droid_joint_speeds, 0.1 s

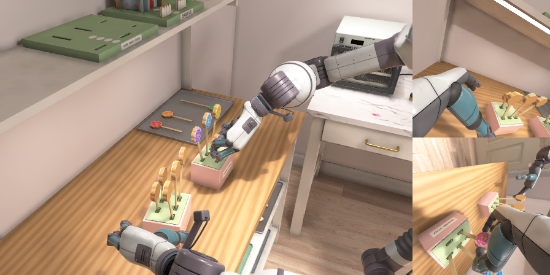R joints 67 42 -60 125 23 -76 -29, 681 -101 154, 69 -42 -58, 27 90 -33, 25, tips 24 26 135, 24 91 138, 8 52 78. L joints 51 52 -27 89 100 -47 18, 778 296 162, -2 -82 -57, -100 2 0, 119, tips 21 14 152, 30 -130 154, 6 -130 154. Torso joints 488. Base. Camera 622 886 786, 7 -85 -53, -99 -11 3

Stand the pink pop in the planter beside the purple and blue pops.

[-0.04, 0.02, -0.01, 0.00, -0.04, 0.07, 0.00, 0.82, 0.000, 0.000, 0.000, 0.000, 0.000, 0.000, 0.000, 0.000, 0.000, 0.00, 0.00, 0.00, 0.01, -0.01, 0.01, 0.01, 0.00, 0.000, 0.000, 0.000, 0.000, 0.000, 0.000, 0.000, 0.000, 0.000, 0.000, 0.000, 0.000, 0.00]
